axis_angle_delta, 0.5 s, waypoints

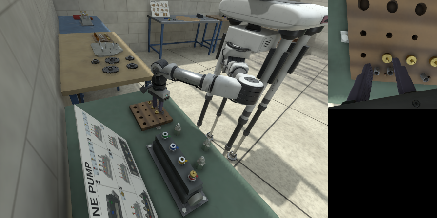R 686 -79 76, 0 0 -100, 17 -98 0, 33. Base. Camera 1063 439 596, -49 -60 -64, -81 58 8

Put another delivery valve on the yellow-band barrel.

position: -0.3 -0.9 -3.8; rotation: 0.00 0.00 -1.00 0.5
